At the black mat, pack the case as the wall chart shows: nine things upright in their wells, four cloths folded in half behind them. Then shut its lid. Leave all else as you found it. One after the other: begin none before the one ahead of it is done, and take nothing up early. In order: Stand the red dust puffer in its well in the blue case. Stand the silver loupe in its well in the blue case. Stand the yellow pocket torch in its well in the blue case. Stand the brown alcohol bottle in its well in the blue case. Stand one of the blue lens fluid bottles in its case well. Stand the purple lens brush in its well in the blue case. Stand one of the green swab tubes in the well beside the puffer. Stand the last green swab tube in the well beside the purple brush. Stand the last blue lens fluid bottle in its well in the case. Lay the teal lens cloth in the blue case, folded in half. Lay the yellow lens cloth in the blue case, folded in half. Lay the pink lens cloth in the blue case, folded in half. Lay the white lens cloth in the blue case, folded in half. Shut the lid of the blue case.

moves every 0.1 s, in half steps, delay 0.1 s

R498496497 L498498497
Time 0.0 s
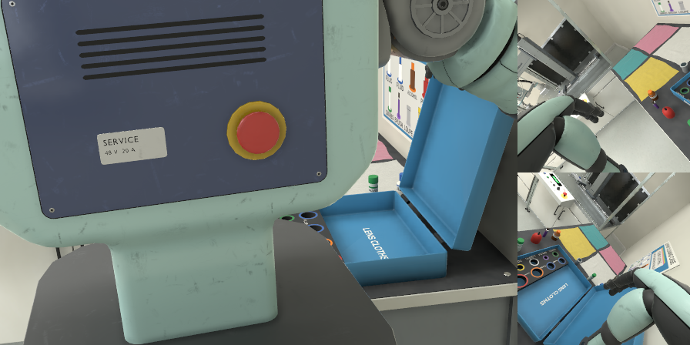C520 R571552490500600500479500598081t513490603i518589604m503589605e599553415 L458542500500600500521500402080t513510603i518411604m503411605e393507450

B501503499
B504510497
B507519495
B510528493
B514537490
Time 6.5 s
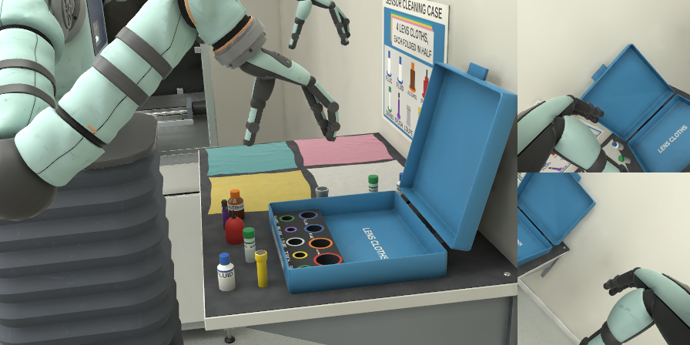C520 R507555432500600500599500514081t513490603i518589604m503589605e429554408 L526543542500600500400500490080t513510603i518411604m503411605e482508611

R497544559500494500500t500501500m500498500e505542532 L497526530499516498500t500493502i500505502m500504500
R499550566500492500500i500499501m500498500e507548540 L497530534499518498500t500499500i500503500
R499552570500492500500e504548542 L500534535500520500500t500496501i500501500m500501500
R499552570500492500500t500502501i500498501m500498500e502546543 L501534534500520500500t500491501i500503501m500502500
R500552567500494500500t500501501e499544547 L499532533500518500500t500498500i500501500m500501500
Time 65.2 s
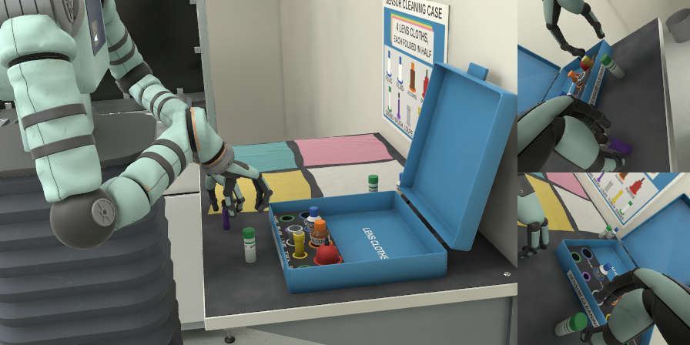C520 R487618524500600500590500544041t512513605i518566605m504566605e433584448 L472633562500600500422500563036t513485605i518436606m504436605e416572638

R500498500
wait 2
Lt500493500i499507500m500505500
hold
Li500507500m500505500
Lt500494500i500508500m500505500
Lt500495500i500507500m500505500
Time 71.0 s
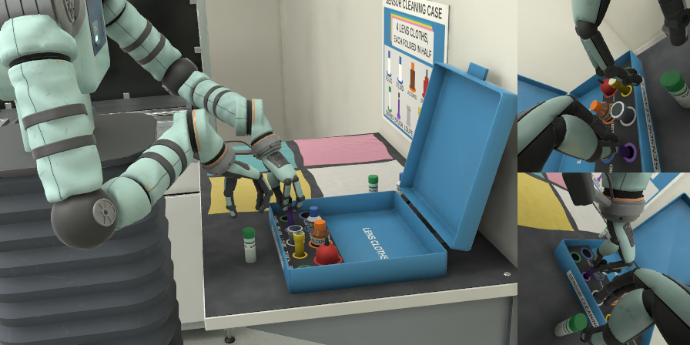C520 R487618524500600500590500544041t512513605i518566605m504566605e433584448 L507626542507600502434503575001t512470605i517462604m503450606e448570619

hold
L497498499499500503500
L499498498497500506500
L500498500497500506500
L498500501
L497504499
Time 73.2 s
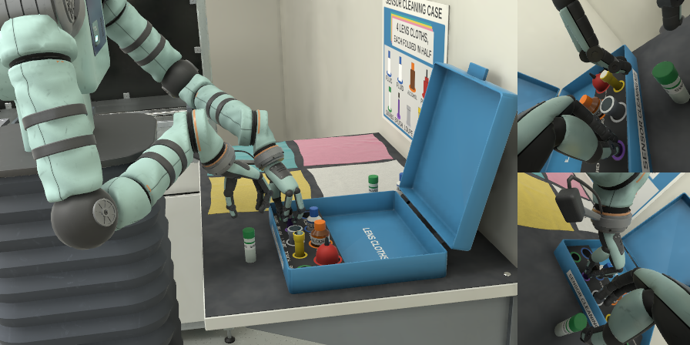C520 R487618524500600500590500544041t512513605i518566605m504566605e433584448 L506632542503600501434502575002t512471605i517463604m503450606e448570617

Lt500502500m500497500
Lt500502500i500495502m500497500
Lt500507500i500486502m500492500
Lt501509499i500481502m500490499
Lt501506499i500483501m500493499
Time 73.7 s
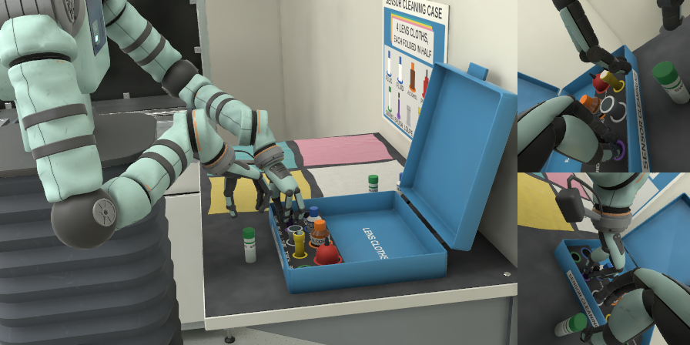C520 R487618524500600500590500544041t512513605i518566605m504566605e433584448 L506632542503600501434502575010t512475605i517459605m503446606e448570617

Li500489499m500498499
Li501495499m500502500
hold
hold
hold
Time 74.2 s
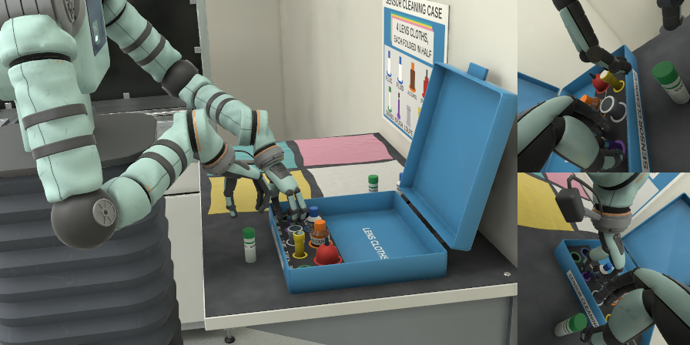C520 R487618524500600500590500544041t512513605i518566605m504566605e433584448 L506632542503600501434502575027t513481604i518442605m503441605e448570617

L498490501
R498498501 L498480501
R498502501 L500464500
R497504499 L500452500
R497504499 L497440499
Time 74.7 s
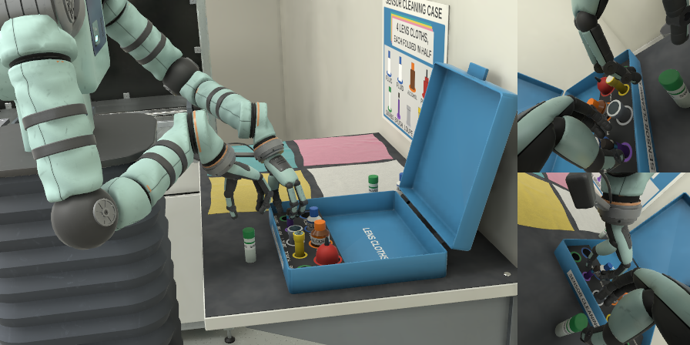C520 R487619524500600500590500544041t512513605i518566605m504566605e433584448 L507626542503600501434502575027t513481604i518441605m503441605e449569618

R497504499 L499434503i500499500m500499500
R497504499 L512440512498496501500
R498506501 L525450523498490501500t500501500i500498500
R498506501 L538470533500486500500
R497506499 L547488542500484500500t500502500m501498500
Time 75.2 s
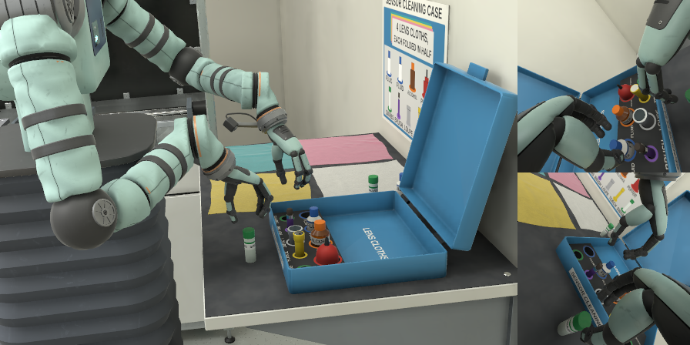C520 R487621524500600500590500544041t512513605i518566605m504566605e433584448 L511612545503600500430502572028t513481604i518440605m503440605e452564623

R497506499 L548496544500482500500
R498504501 L548494544500482500500i500499500
R498504501 L548494544500482500500t500501500m500499500
R497506499 L549496545500480500500t500502500i500498500m500499500
R497506499 L548496546500480500500
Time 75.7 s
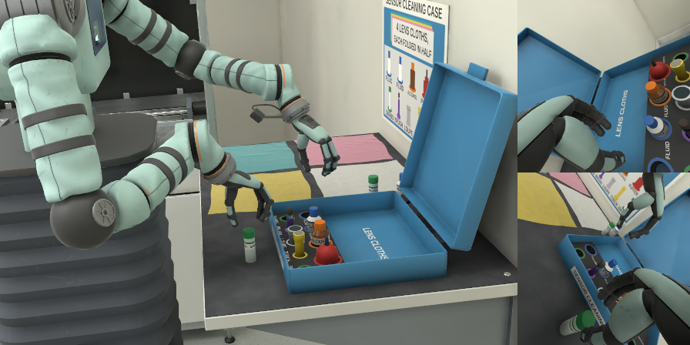C520 R487623525500600500590500544041t512513605i518566605m504566605e433584448 L525611558502600500419502559032t513483604i518439605m504438605e455561624

R497506499 L548496544500482500500t500502500m500498500
R498506501 L548496544500482500500
R498506501 L548496544500482500500t500502500i500498500
R497506499 L548494544500482500500t500501500
R497506499 L548496544500482500500t500502500m500499500
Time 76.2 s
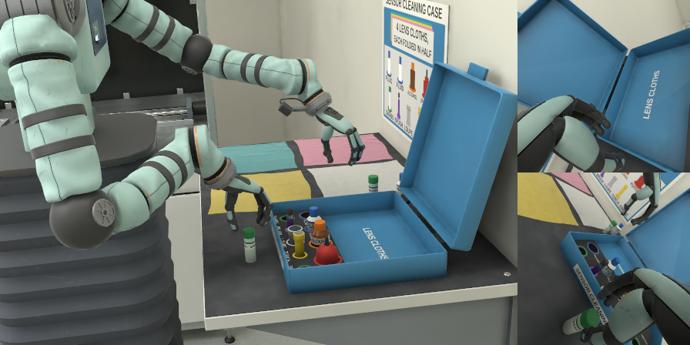C520 R487626525500600500590500544041t512513605i518566605m504566605e433584448 L539611570501600500410501544036t513485604i518436605m504436605e458557623

R499506498 L548496544500482500500t500501500
R499506498 L548494544502480499500t500502500i500499500m500498500
R497506499 L548496544502480499500
R497504499 L546500543500482500500i500499500
R498504501 L536512534500486500500
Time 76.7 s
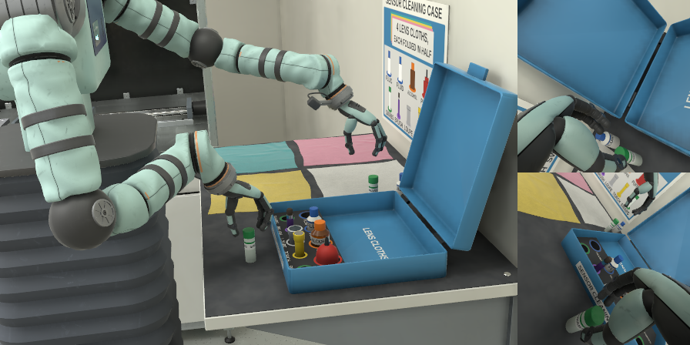C520 R487628525500600500590500544041t512513605i518566605m504566605e433584447 L553611582500600500404500527039t512487604i518435605m504434605e464553619

R498504501 L525524523502490499500
R497502499 L510524510
R497500499 L501516502
L497506499
hold
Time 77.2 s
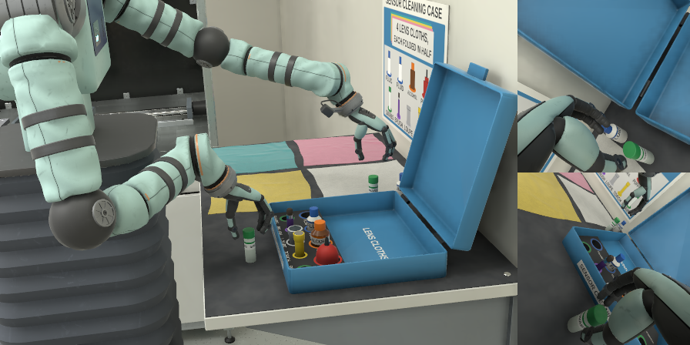C520 R487629525500600500590500544041t512513605i518566605m504566605e433584447 L558616586500600500402500521040t512487604i518435605m504434605e468552612

L498498501
hold
hold
Rt501504500i500497500m500497500
Rt501506500i500495500m500495500
Rm500495500
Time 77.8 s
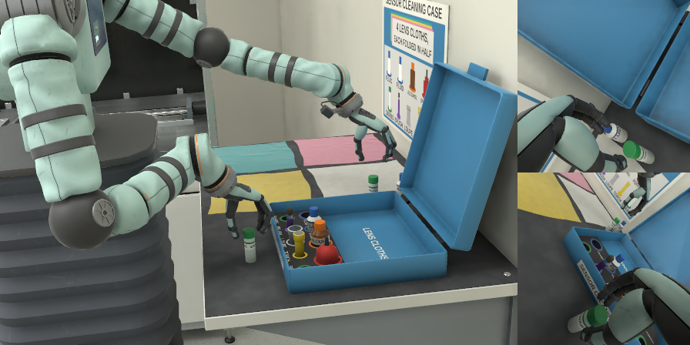C520 R487629525500600500590500544038t512514605i518565605m504565605e433584448 L558617587500600500402500521040t512487604i518435605m504434605e468552612

Rt500505500i500495500m500495500
Rt500505500i500495500m500495500
Rt500505500m500495500
Rt500505500i500495500m500495500 L497496499
Rt500505500i500495500m500495500
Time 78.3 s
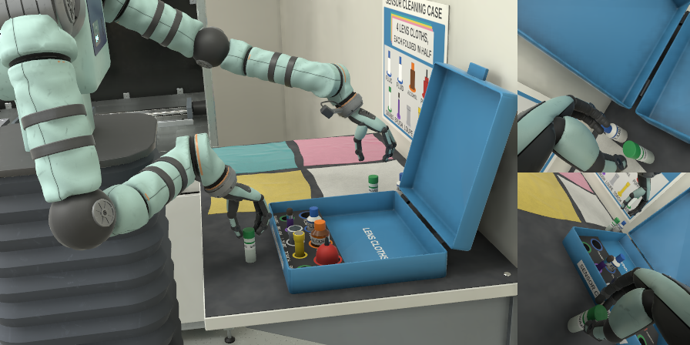C520 R487629525500600500590500544023t513522605i518557605m504557605e433584448 L558617587500600500402500521040t512487604i518435605m504434605e468552612

Rt500505500i500495500m500495500
Rt500501500i500495500m500499500
Rt500503499i500499500m500498499
Rt500508498i499498499m500497499
Rt501512496i499496498m500496498
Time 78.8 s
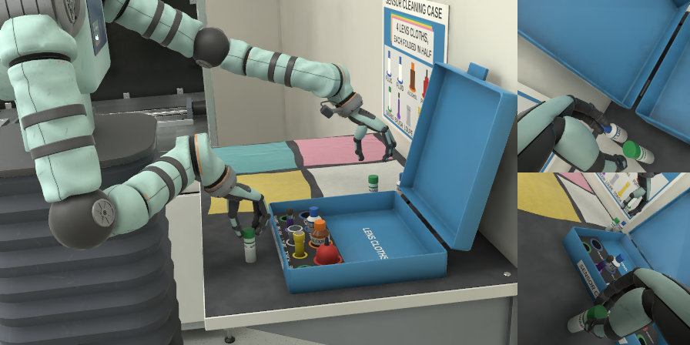C520 R487629525500600500590500544018t513523605i518553606m504554606e433584448 L558617587500600500402500521040t512487604i518435605m504434605e468552612

Rt500509498i500496499m500497499
Rm500496499
hold
R497488499
R499478498
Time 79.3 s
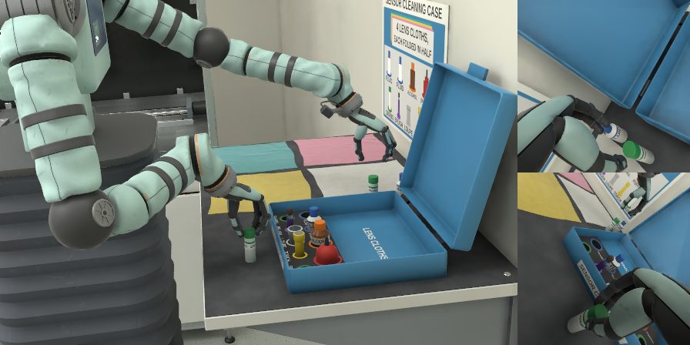C520 R487629525500600500590500544017t513525605i518553605m504555606e433584447 L558617587500600500402500521040t512487604i518435605m504434605e468552612

R499462498
R498442501e505498501
R497430499e507500505
R504426495500502500500t500510497i499495498m500495498e507502508
R524444477500508500500i499494498
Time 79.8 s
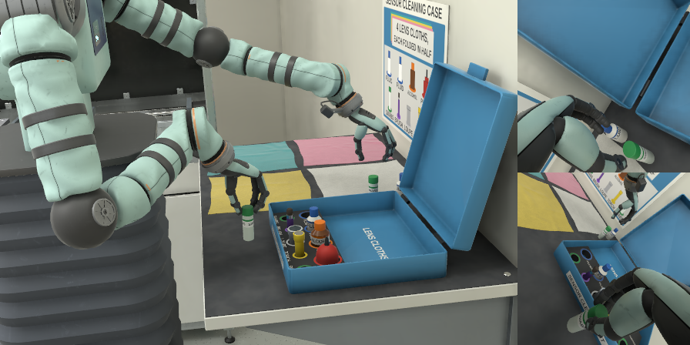C520 R487615524500600500590500544016t513525605i518553605m503554606e433584448 L558617587500600500402500521040t512487604i518435605m504434605e468552612

R544464460500514500500t501511497
R552484451500516500500
R557494446500516500500
R557498443500518500500t500511497
R556498445499518498500t500510497
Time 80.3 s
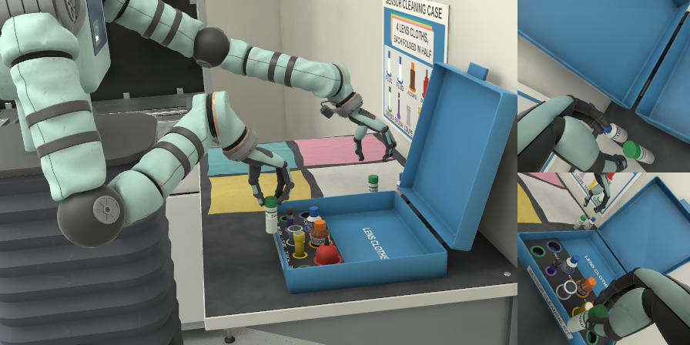C520 R500609512500600501595500532016t513525605i518553605m503554606e437582445 L558617587500600500402500521040t512487604i518435605m504434605e468552612

R555504447499518498500t500511497e520486479
R551514452499516498500t500509498i500495499
R530532469499510498500t500508498i500496499
R512544488t500509498
R501538497t500510497i499495498
